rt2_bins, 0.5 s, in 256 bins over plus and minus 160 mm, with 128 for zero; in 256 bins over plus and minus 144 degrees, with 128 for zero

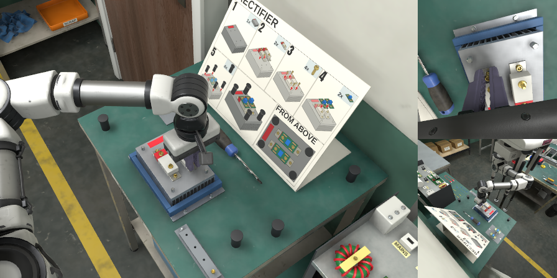R 603 232 85, 0 0 -100, -98 -20 0, 8. Base. Camera 429 -288 906, 23 55 -80, 93 -38 0

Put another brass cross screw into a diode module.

0 127 128 126 128 128 128 255 128 128 128
